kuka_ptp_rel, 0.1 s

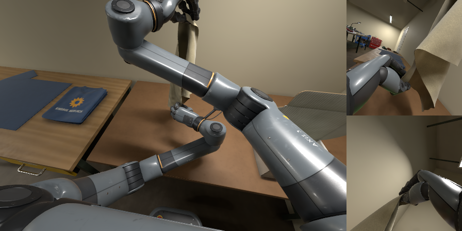R joints 85 5 -53 72 -28 -115 62, 622 38 533, 61 -59 -53, 49 -25 84, 0, tips 16 41 124, 24 52 125, 6 50 126, -13 48 121. L joints 29 -2 -52 77 -62 -114 152, 567 47 198, 88 30 -38, 19 -94 -29, 7, tips 17 -32 124, 24 -54 125, 6 -57 125, -14 -58 121. Torso joints 714. Base. Head 9 49. Camera 128 12 626, 65 10 -75, 15 -99 0

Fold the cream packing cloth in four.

L: PTP_REL {A1 0.79, A2 0.45, A3 -0.93, A4 -0.09, A5 1.32, A6 -0.84, A7 0.51}
L: GRIP(0.2)
L: SET_thumb({thumb_x 0.0, thumb_y -1.5, thumb_z 0.0})
L: SET_index({index_x -0.1, index_y 2.5, index_z -0.8})
L: SET_middle({middle_x 0.0, middle_y 1.6, middle_z 0.0})
L: SET_ring({ring_x 0.1, ring_y 1.6, ring_z 0.0})
